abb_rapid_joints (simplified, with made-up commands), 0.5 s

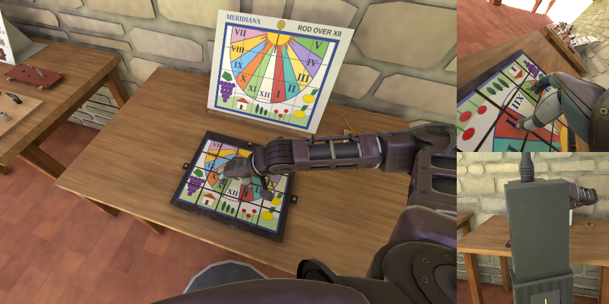R joints 63 57 -97 126 48 -40 20, 372 -82 886, 0 0 -100, 49 87 0, 63, tips 13 2 105, 20 77 105, 6 77 105, -8 36 49, -18 35 44. Torso joints 722. Base. Camera 121 -16 1431, 55 -11 -83, -19 -98 0
MoveAbsJ [63.2,56.5,-96.8,125.6,48.1,-40.3,19.7], v10, fine, tool0;
g_MoveTo 62.6;
Set_thumb [12.9,1.7,104.7];
Set_index [19.5,77.0,105.4];
Set_middle [5.5,77.0,105.3];
Set_ring [-8.3,35.6,49.0];
Set_little [-18.2,34.7,44.5];
Set_torso [722.0];
Set_base [0.0,0.0,0.0];

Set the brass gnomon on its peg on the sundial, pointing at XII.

MoveAbsJ [63.7,56.7,-96.7,126.0,48.7,-40.7,19.6], v10, fine, tool0;
Set_thumb [13.0,1.8,104.7];
Set_index [19.5,76.7,105.3];
Set_middle [5.5,76.6,105.3];
Set_ring [-8.3,34.1,54.9];
Set_little [-17.2,32.5,48.8];
Set_base [0.1,0.0,0.0];
